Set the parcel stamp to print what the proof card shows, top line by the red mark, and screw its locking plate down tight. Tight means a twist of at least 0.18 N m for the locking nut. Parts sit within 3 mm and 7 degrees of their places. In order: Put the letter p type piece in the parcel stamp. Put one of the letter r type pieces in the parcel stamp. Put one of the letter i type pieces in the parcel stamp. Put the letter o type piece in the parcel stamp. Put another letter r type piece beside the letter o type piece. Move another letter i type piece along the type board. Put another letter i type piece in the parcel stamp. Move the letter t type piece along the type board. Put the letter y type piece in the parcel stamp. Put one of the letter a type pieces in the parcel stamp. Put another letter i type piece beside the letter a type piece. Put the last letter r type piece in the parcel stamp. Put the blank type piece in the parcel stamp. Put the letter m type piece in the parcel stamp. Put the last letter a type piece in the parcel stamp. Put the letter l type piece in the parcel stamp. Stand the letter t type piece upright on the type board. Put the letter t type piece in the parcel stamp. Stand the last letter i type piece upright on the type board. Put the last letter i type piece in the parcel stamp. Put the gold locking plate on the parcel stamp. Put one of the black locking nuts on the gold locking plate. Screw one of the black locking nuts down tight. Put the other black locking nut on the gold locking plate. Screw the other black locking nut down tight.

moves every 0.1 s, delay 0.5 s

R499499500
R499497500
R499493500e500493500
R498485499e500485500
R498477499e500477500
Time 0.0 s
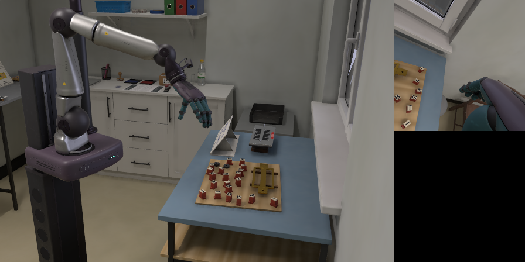C520 R499610574500600500582500443096t515488623i521606624m504606625r487607622l472604602e390533596

R498470499e499474500
R499468500e499473500
R499468500e499473501
R499471500e499473500
R498472500e500473500
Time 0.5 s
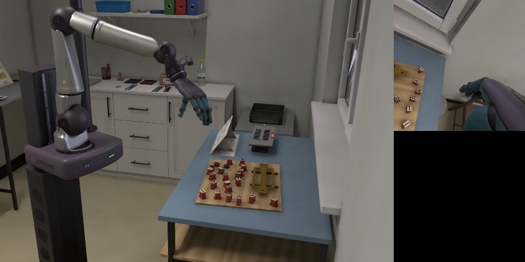C520 R499606574500600500582500443096t515488623i521606624m504606625r487607622l472604602e390531596

R498473499e500473500
R498473499e500473500
R499473499e500473500
R499473499e500473500
R499473499e500473500
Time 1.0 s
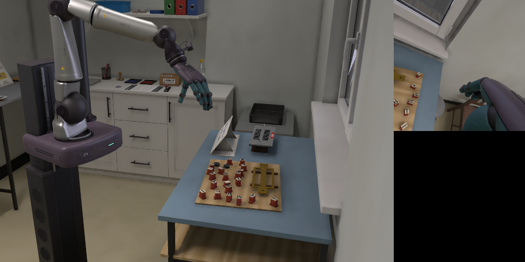C520 R499592574500600500582500443096t515488623i521606624m504606625r487607622l472604602e390518596

R498474500e500473500
R498477500e501473500
R498483500e502477499
hold
hold
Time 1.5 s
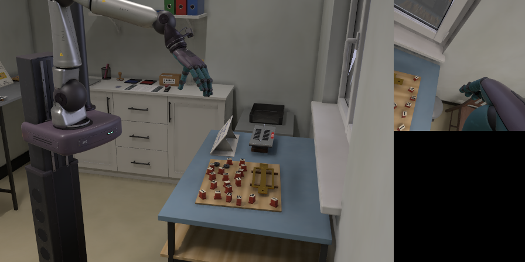C520 R499582574500600500582500443096t515488623i521606624m504606625r487607622l472604602e390508596

hold
hold
hold
B500505503
B500514507
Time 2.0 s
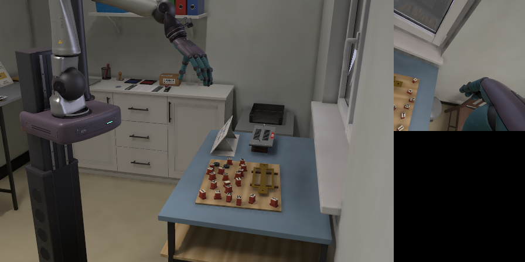C520 R499575574500600500582500443096t515488623i521606624m504606625r487607622l472604602e390498596

R500499501 B500524512
B499533517
B499541521
B499547525
B499553528
B498559531
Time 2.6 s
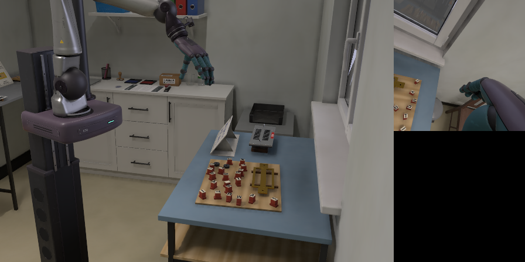C520 R501575578500600500583500444096t515488623i521606624m504606625r487607622l472604602e392498598

B498563533
B497565534
B497567535
B498567535
B498565535
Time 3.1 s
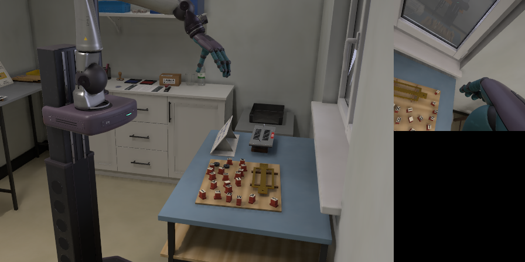C520 R519575614500600500588500452096t515488623i521606624m504606625r487607622l472604602e408498624

B498562533
B498559531
B499554528
B499547525
B499540521
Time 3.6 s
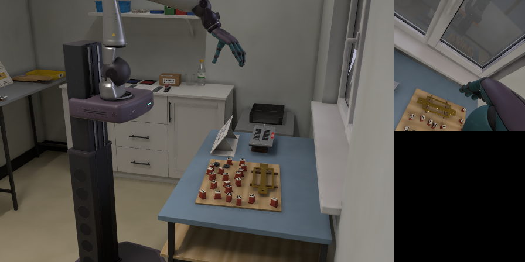C520 R534575659500600500593500463096t515488623i521606624m504606625r487607622l472604602e421498652

B499532517
B500524512
B500514508
hold
hold
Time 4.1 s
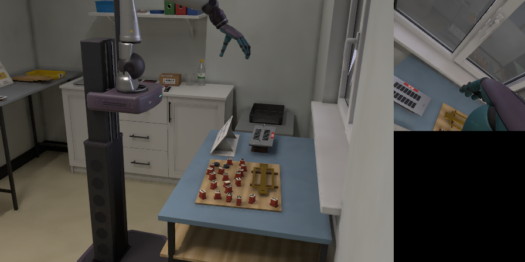C520 R542575700500600500596500473096t515488623i521606624m504606625r487607622l472604602e431498682

hold
hold
hold
hold
hold
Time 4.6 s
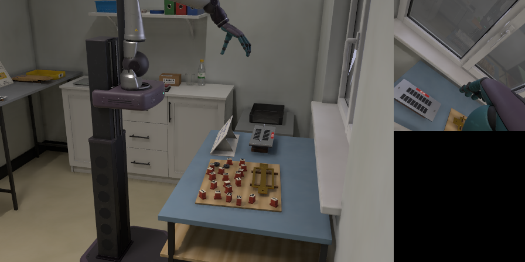C520 R544575713500600500597500476096t515488623i521606624m504606625r487607622l472604602e434498694

hold
hold
Ri499500500m500492500r500498500
Ri497500500m500470494r500475500l501490505
Ri495500500m501447474r501445484l504460505
Ri495500500m502448453r502440459l507438484
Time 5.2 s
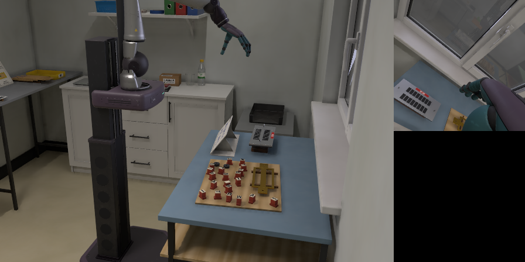C520 R544575713500600500597500476096t515488623i521606624m504606625r487607622l472604602e434498693

Rm502469457r502461446l506447457
Rr502486464l503475456
Rr501498487l500497472
Rm500500498r500500498l500500493
Rm500500499r500501496l500501496
hold
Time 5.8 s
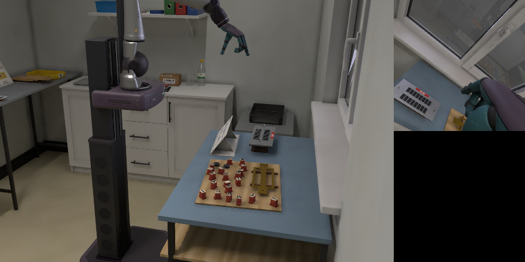C520 R544575713500600500597500476073t515488623i516605624m505547590r489545594l477551599e434498693

Rr500500498l501500498
Rr500500499l501500499
hold
hold
hold
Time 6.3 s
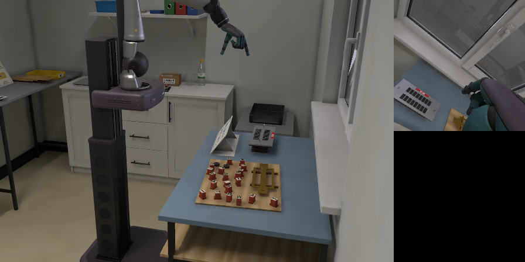C520 R544575713500600500597500476072t515488623i515605624m506544575r490540568l478539561e434498693

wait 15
R499500498500501500500t500501501i500498501
R499504494500505500500t500512502i500483502
R500510488500512500500t500512501
R500520477500522500500t500513501i500487500
R501528468500532500500t500508500i500491499
R501535461500540500500i500489500
R502538458500544499500t500503498i500488500
R502539456499545499500t500508499i500489500
R502539456499546499500t500511500i500495500
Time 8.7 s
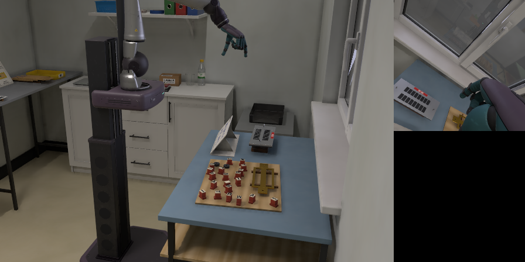C520 R544577710500600500595500468054t515497624i515589626m506543575r490540566l479539559e436498693

R502539456499546500500t500512500i500496500
R502540456500546500500t500511500
R502539456500545500500t500502500i500494499
R502539456500545500500t501515497i502481495m500500497r500500498l500500498
R501539456499545500500t500503499i500496499m500500499r500500499l500499500
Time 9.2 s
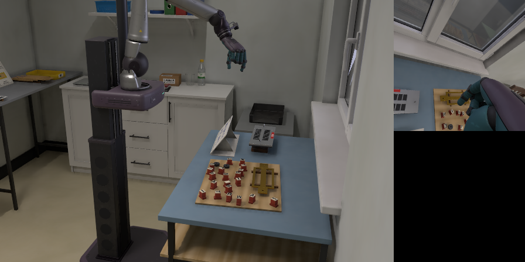C520 R545592694500600500561500421035t515508624i515574625m506543575r490540566l479539559e452500694

R501539456499545500500t501517497i502488497m500500498r500500498l500500499
R501539456500545500500t499496502i498511503m500500502r500500501l500500501
R501538457500544500500
R501535461500540500500i498511502e542535481
R500529467500534500500t500497500
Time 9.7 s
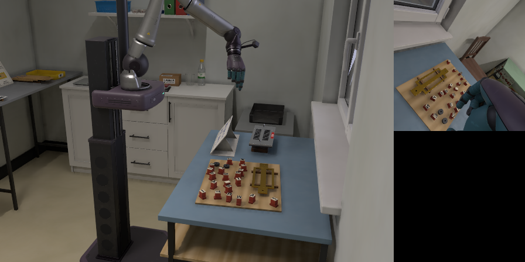C520 R547609676500600501498501400013t516524623i516561623m506543573r490540565l479539558e474508695

R500521476500524500500
R499514484500516500500
R499507492
R499502496500504499500
hold
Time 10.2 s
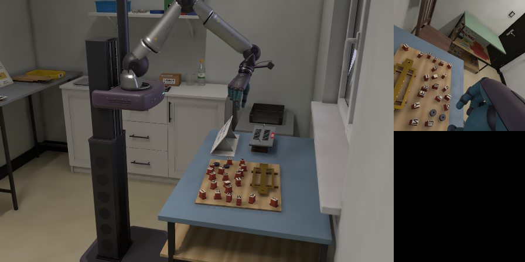C520 R548624659500600500442500418019t515523625i515570625m506543574r490540566l479539559e491520691

hold
hold
hold
hold
R498499499
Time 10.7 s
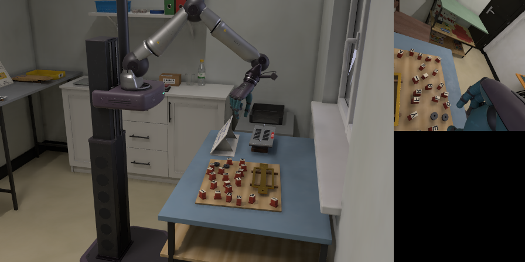C520 R548630653500600500424500434020t515522624i515571625m506543574r490540566l479539559e497527687

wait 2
R493504494
R487511487
R477522475
R468531466
R461538459
R458541455
R457544455e506513475
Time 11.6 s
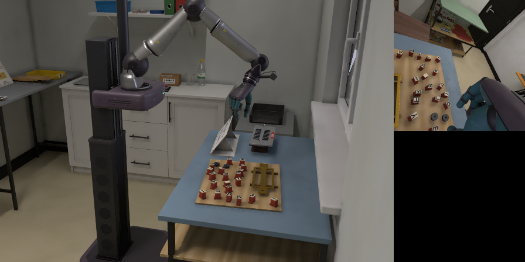C520 R547632651500600500424500435020t515522624i515571625m506543574r490540566l479539559e497526686

R458546456
R461551460500501500500
R466553465
R474553473
R482548481e517535483
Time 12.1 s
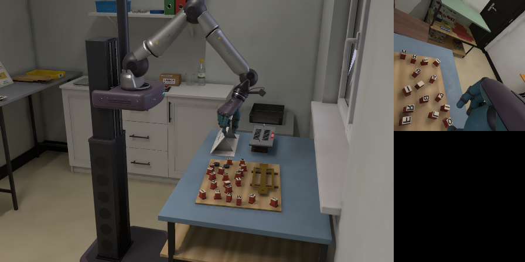C520 R533645636500600500424500435020t515522624i515571625m506543574r490540566l479539559e497528681

R490537490e513528489
R494525496e509520493
R497513499
hold
R500501500
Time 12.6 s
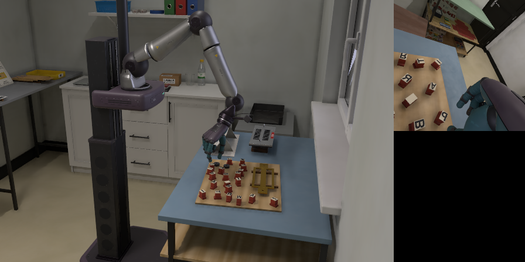C520 R519668621500600501423500436020t515522624i515571625m506543574r490540566l479539559e503539671

hold
hold
hold
hold
R498510500t500501500
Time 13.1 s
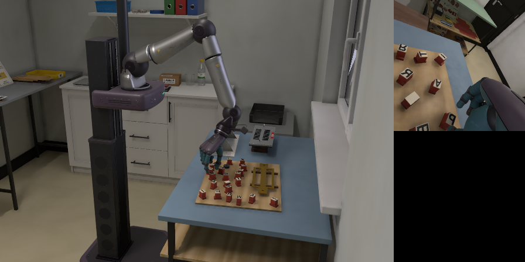C520 R517676619500600500424500436020t515522624i515571625m506543574r490540566l479539559e507547668

R498518500t501508499i501493499m500500499r500500499
R498518500t500503500i500497500m500501500r500500501
Rt501510498i501491498m500500499r500500499l500500499
Rt500499500i500502500m500500501r500500501l500500501
Rt500498501i500502501
Rt499495501l500500501
hold
Rt500505500i500495500
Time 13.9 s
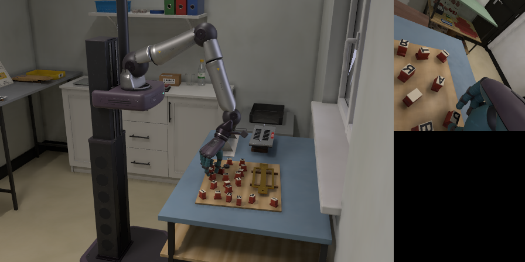C520 R517681619500600500423500436013t516527624i515567625m506543574r490540566l479539559e508550667

Ri500494500
Ri500494500
Rt500503499i500496499m500500499r500500499l501500499
Rt500507498i501492497m500500498r500500498l501500498
Rt501513496i502487496m500500497r500500497l501500497
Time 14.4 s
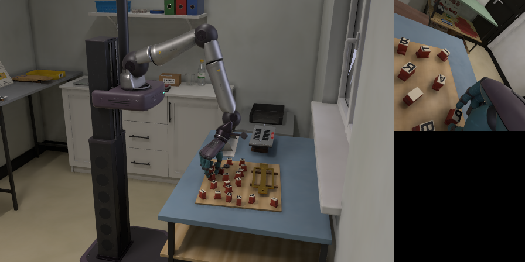C520 R517682619500600500423500436014t515526624i516568626m506543575r490540567l478539560e509551667

R499495500t501514496i502487496m500500497r500500497
R499486500m500500497r500500497l501500497
R507472499500496500500m500500497r500500497
R521459496500488500500m500500497r500500497l501500498
R540455494500479500500m500500497r500500497l500500498e488474508
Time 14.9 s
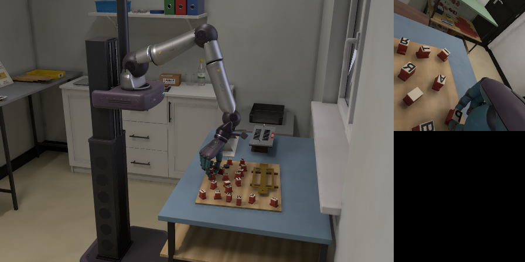C520 R517682619500600500423500436007t515531624i516562625m506544573r490540565l479539558e509551667

R557461492500470500500e492483507
R569470494500465500500m500500497r500501497l500500498e498494505
R576478497500462500500e502502504
R579483501499461500500e505507503
R579488506499460499500m500500497r499501498l500501499
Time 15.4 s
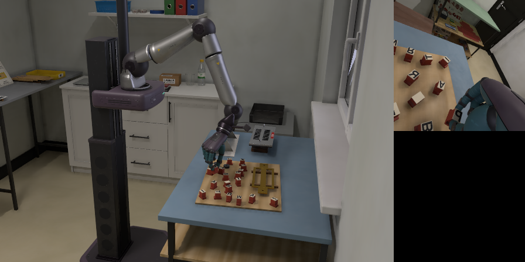C520 R521672619500600500429500430006t515532624i516561625m507544569r490540561l480539555e506545669

R579491511500460499500
R578493517500460499500
R576494522500459499500t502513496m500501499r500502499l500501499
R574495529500459499500
R571496536500458499500
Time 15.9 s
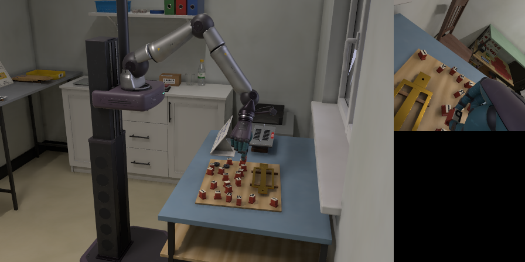C520 R552661617499600500473500404006t515532624i516561625m507544566r491541558l479539553e505542671

R567498543500457499500e507522489
R561499550500455499500
R553500557500455499500
R542500566501454498500
R530500573501455498500
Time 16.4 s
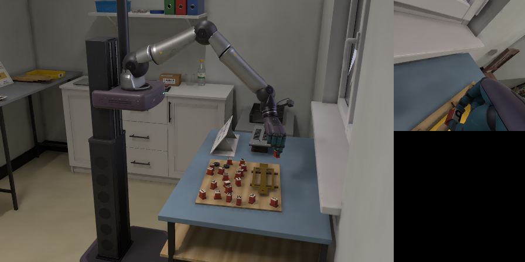C520 R585658626499600500533501405006t515532624i516562625m507545563r490543556l478541551e508548671

R516499577501456499500
R502499579501458499500
R488500579501462499500e495497489
R475500577501468499500e494489495
R465500569e495475516
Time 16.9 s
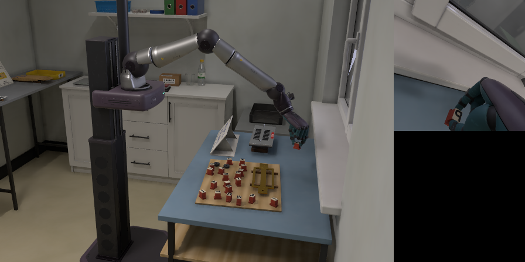C520 R610658652499600499587501451006t515532624i516562625m507545563r490543556l478541551e511557666

R457500557501496500500e497459552
R453501544501509501500e496454584
R452502534501516501500e492460604
R456503525501517500500e487475604
R462505519500515500500
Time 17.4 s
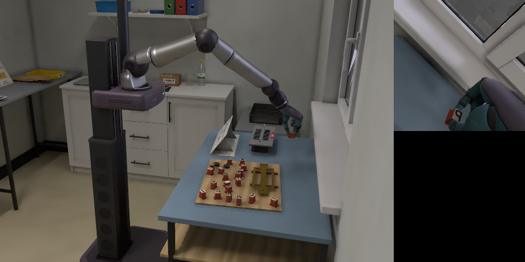C520 R606658684500600499600500500006t515532624i516562625m507545563r490543556l478541551e509553665

R472508512500511500500
R483511506500507500500
R492510501
R496507500
hold
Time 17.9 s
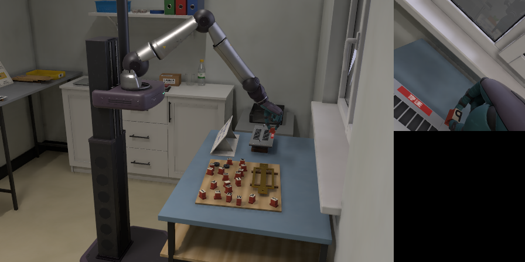C520 R589659699500600500599500485006t515532624i516562625m507545563r490543556l478541551e506539698

R498500500
hold
hold
R499506499
R499512498
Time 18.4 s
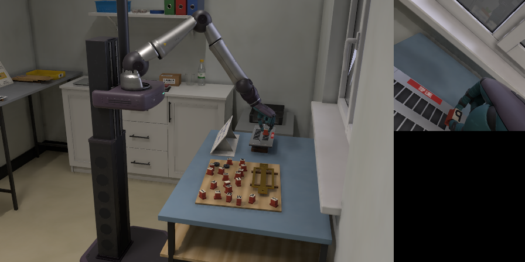C520 R583663701500600500597500477006t515532624i516562625m507545563r490543556l478541551e504541717

R499516498
R499514498500501500500
R499511499
R499508499
R499507499
R499507499
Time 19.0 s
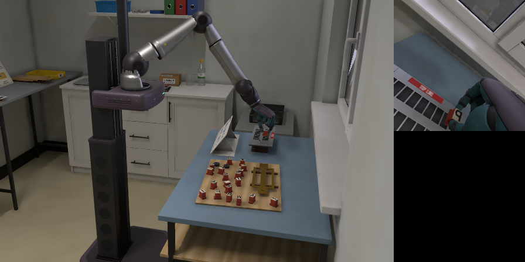C520 R583665702500600500597500478006t515532624i516562625m507545563r490543556l478541551e504542718

R498506499
hold
hold
hold
R499500499t501507498i501494498
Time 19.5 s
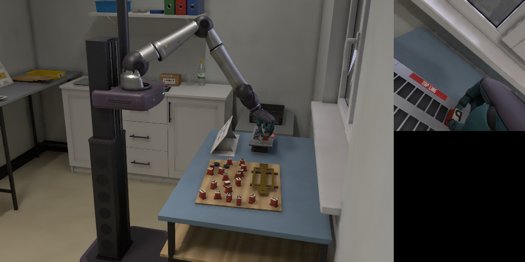C520 R583670701499600500597501477006t515532624i516562625m507545563r490543556l478541551e506548722

R499499499t499500500i500500501
Rt500498500i500502500
R499497499t500496500i500504500
R499492499t500492500i500508499m500500502r500499502l500499502
R498485498500501500500t500492500i499508500m500499507r500497503l500499505
R495477493500508499500t500495500m500498507r500498506l500499504
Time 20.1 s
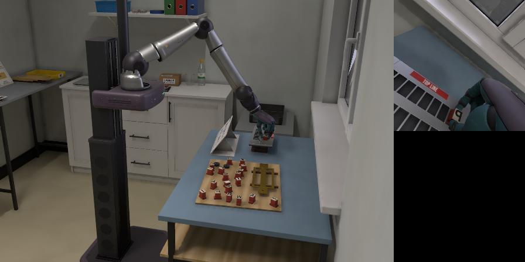C520 R583671701500600500597501477007t515531624i516562625m507545563r490543556l478541551e506549723

R490473485500517499500m500499507r500499504
R486478475500529499500m499500505l501500502e489482500
R481486465500539500500r500500502e494489499
R479494459500545500500m500500502r500500502
R478497457500548500500r500500502l500500502
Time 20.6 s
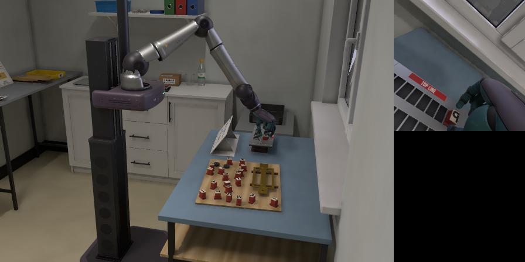C520 R583667700500600500597500474020t515522624i515571625m507544568r490540559l478540555e505545721

R478499458500549501500m500500501r500500502
R477500458500549501500r500500502l500500502
R477500458500549501500r500500502
R477500457500549500500
R478500457500548500500e514513478
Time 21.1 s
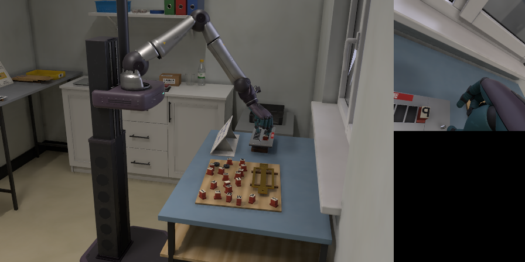C520 R576661687501600501569500428020t515522624i515572625m506543573r490540563l479540557e502540721

R478500457500548501500l500499501
R478500458500548501500
R478500458500548501500
R478499458500548500500
R478500457500548500500
